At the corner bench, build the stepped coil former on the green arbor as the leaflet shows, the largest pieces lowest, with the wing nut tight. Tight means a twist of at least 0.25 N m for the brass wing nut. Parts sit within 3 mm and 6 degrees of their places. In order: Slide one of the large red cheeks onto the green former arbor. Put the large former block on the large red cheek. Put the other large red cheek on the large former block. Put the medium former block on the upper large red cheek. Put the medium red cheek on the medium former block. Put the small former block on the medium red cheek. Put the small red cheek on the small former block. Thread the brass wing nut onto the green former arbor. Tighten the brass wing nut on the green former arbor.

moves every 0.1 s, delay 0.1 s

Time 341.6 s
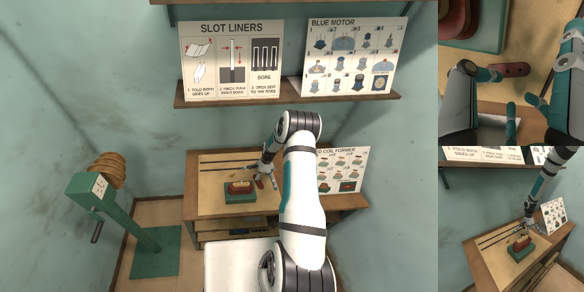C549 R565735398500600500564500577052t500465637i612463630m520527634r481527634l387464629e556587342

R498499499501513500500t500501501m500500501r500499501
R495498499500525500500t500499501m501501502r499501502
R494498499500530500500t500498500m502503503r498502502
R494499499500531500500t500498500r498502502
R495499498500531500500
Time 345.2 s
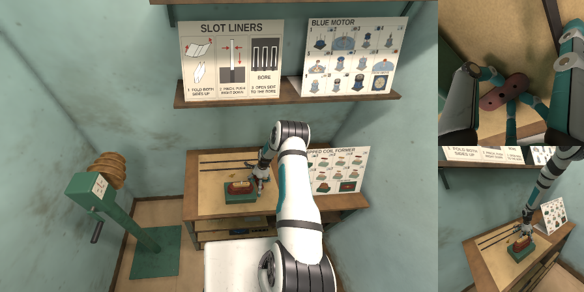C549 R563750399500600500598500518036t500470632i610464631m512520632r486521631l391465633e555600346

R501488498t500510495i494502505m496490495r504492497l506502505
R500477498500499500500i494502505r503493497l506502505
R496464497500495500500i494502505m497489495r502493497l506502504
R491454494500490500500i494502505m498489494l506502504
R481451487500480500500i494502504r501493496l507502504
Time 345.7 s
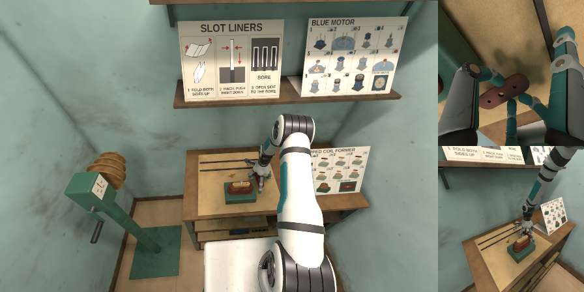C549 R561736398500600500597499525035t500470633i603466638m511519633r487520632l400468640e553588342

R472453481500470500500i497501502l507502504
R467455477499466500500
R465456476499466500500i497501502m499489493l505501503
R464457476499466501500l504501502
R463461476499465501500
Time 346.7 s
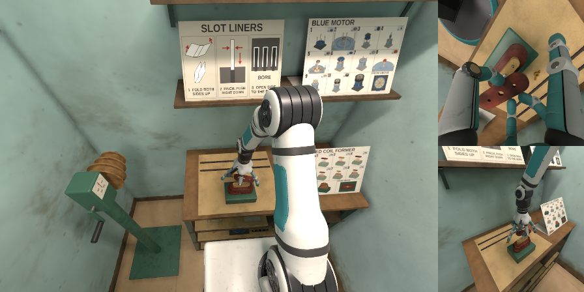C549 R528707377501600500514500599034t500469634i596469642m512518632r488519631l410471645e536558323

hold
hold
Rm501488495r498493498
hold
R500499499499499499500
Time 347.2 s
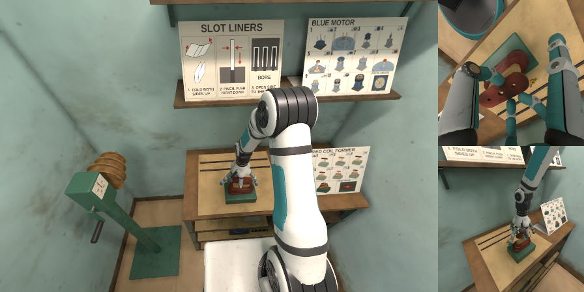C549 R527709376500600500502500600035t500469634i596469642m512518632r487518632l411471645e534559324

R500500499498498498500
R500500499497498498500
R500500499497498498500t500512492m502489495r499494497
R500500499498497498500
R500500498498497498500
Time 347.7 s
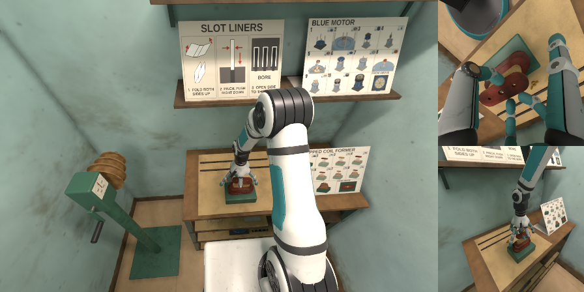C549 R526710376504600496498504600035t500468634i596469642m512517633r486518632l411471645e533560325

R499500498497498498500
R500500498497498498500
R501502499
R501504499
R501505499
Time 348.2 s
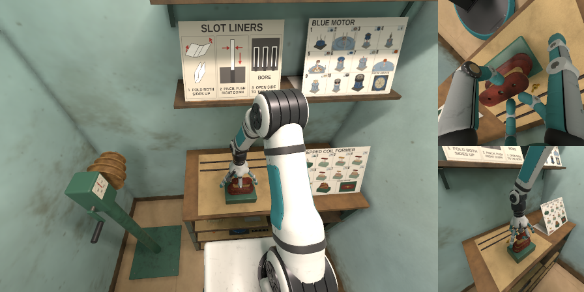C549 R526711375507599492496508600035t500468634i596469642m512517633r486518632l411471645e532562326

R501504499
R501504499m503489495r498494497
R501505499
R501505499
R501504499
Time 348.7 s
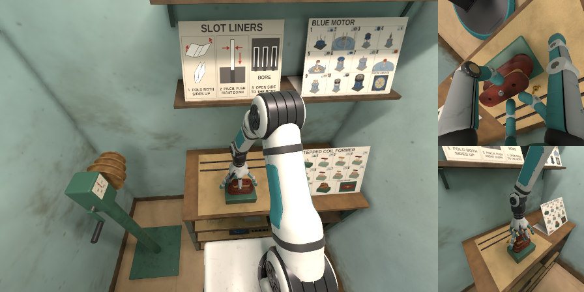C549 R526714375507599492496508600035t500468634i596469642m513517633r486518632l411471645e531564328

R501504499
R501505499
R501505499
R501504499
R501504499
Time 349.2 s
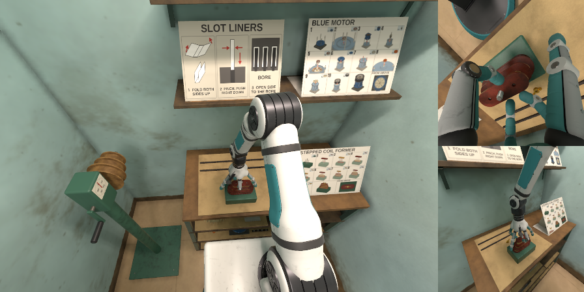C549 R526717375507599492496508600036t500468634i596469642m514517633r485518631l411471645e531566329

R501505498
hold
Rm500490495r499494499
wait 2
R501501499t500510495i501500499m499494498r499497501l499500500
Rt500497506i505498496m508506509r491507510l492498496
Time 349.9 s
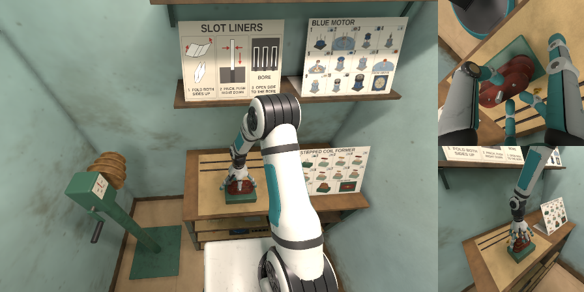C549 R526718375507599492496508600036t500468634i596469642m514517633r485518632l411471645e531567330

Rt500471515i509497494m524530517r478529518l487496492
Rt500451515i512496491m531544515r472542516l487496492
Rt500453506i510497492m529546504r472544504l487496491
Rm518530497r482530497l490497493
Rt500485497m509515496l492497493
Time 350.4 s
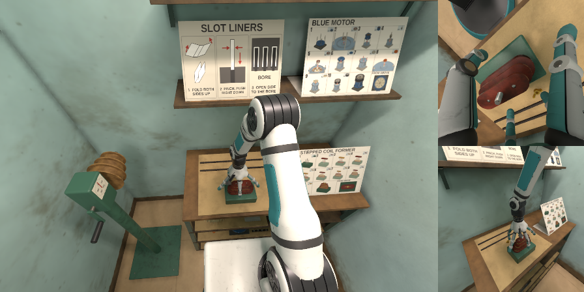C549 R526718375507599492496508600150t500417648i607465635m549567649r451567649l393465634e531567330

Rm504506498l494498495
hold
Rt500500499i506498495m500501500
R501493499t500509500m497497500r502497499
R501484499t500512500m495494500r504494499
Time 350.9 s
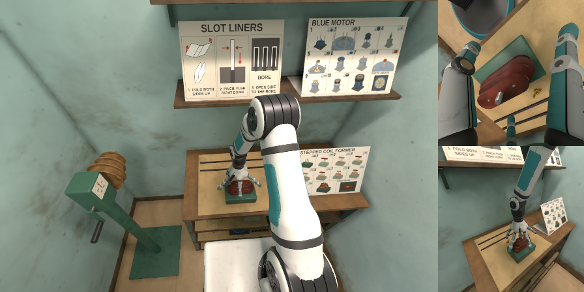C549 R526717375507599492496508600158t500413647i610464632m552571647r448572647l387463629e531567330

R501475503t500512500m494492500r505492499
R500469509501499500500t500508500m494492500r505492500
R499475520501497501500t500506500m494492500r506492500
R499488532501496501500t500504500m494492500r506492500
R499499539501495502500t500504500m494491500r507491500
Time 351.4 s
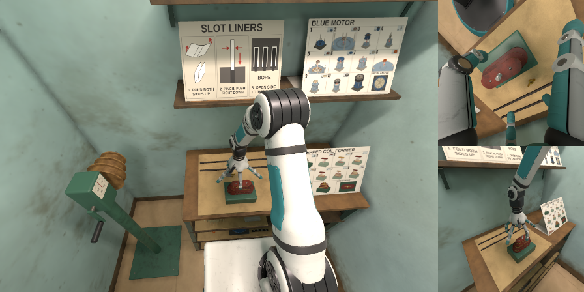C549 R525706384506600494492507599129t500428647i611464631m542559647r457559647l387463629e532563327

R499502541501495502500t500505500m494491500r507491500
R499508538502495502500t500506500m494491500r507491500
R498517533502495502500t500507500m494491500r507491500
R499527524502495501500t500508500m493491500r507491500
R500535515502495501500t500508500m493491500r507490500
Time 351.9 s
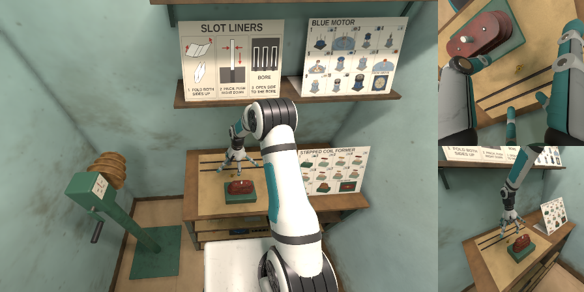C549 R524714403503600496482505598101t500437647i611464631m533545647r467545647l387463629e532576336

R501539507502495502500t500508500m493491500r507490500
R501540502502495502500t500508500m493491500r507490500
R501535499503495502500t500509500m493490500r507490500
R501529498503495502500t500510500m493490500r507491500
R502518499502496502500t500510500m493490500r507491500
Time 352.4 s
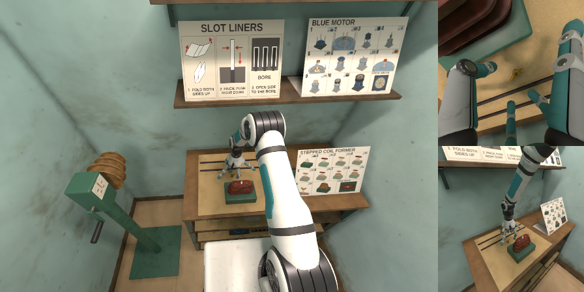C549 R524733405501600499473501596069t500451647i611464631m523531647r478531647l387463629e532590343

R501507499t500511500m493490500r506491500
R501500499t500511500m496495500r503495500
Rt500511499m497496499r502496499
Rt500511499
Rt500505500
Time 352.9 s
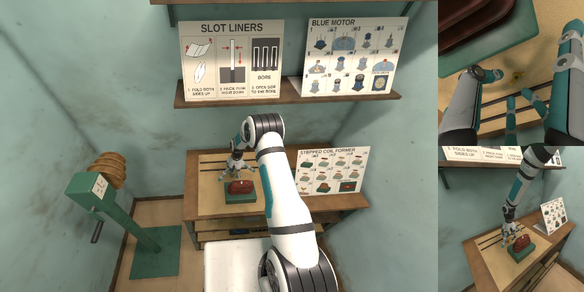C549 R524735405500600500471500596045t500466647i611464631m517523647r483523647l387463629e532591344

Rt500504500r501499500
R500499499t500501499m498498499r501498499
R496505502t500501500m500499500r500500501
R492511505r501500500
R492518505500499500500t500504499i500500499m498497499r502497499l502500501
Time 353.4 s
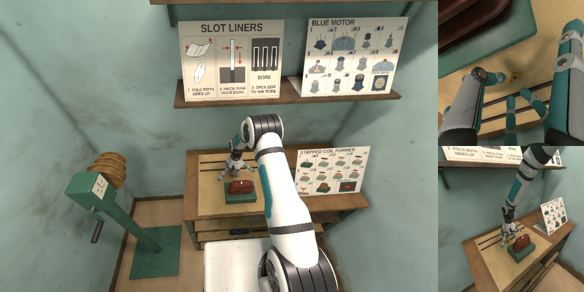C549 R522737406500600500472500596039t500471646i611464631m515521646r484522646l387463629e532592344

R495520503t500500501i502499498m500501500r501500500l501500500
R498519500t500501500i503499497r499501500l500500499
R500515499
R501509499l499500500
Rl499500500
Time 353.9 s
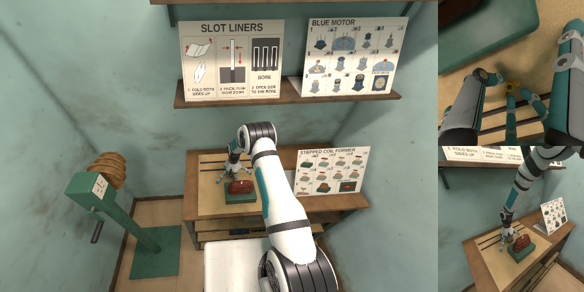C549 R520747407500600500471500596038t500473646i611464631m516522646r484522646l388463629e530601347

hold
Rt500501500i501500499m500499500
Rt500504499i499500501m498497499r502497499l502501502
Rt500508497i496501503m496494498r504495498l504501503
Rt500509496i494502505m495493497r505493497l506502505
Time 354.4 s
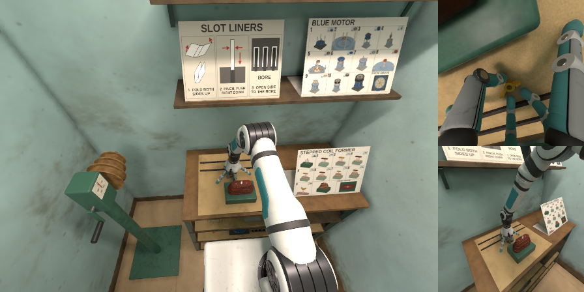C549 R520747407500600500471500596032t500477645i609464632m514519645r485520645l391465633e530602347

R501491498t500508497i494502505m496494497r505494497l507502505
R501479497i494502505m497496498r503496498l504501503
R503471494500501500500i494502505r502497499l502501501
R503481494t500494505i509497492m502504504r497504504l487496489
R502493497500501500500t500496505i510497491m502502504r498502504
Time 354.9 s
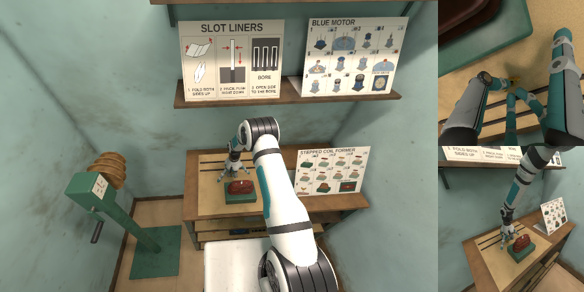C549 R521739405500600500471500596017t500484642i602467638m510513643r490514643l402468641e530596345

Rt500499503m501501503r499501503
Rt500504501m498497501r502498501
Rt500505500m497496500r503496500
Rt500505500m497496500r503496500
Rt500506500m497496500r503496500
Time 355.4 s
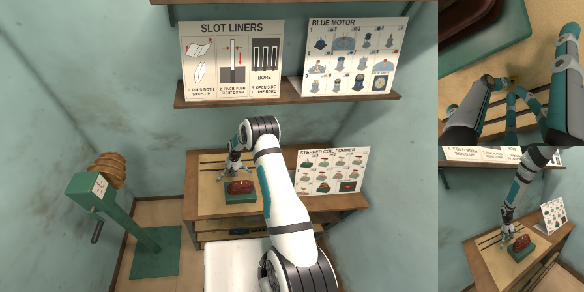C549 R521739405500600500472500596016t500485647i609465633m509513647r490514647l390464632e531594345

Rt500505500m497496500r503496500
Rt500505500m496495500r503496500
Rt500506500m496495500r503495500
Rt500502500i502499498m498498500r501499500l496499496
Rt500494499m502504499r499503499
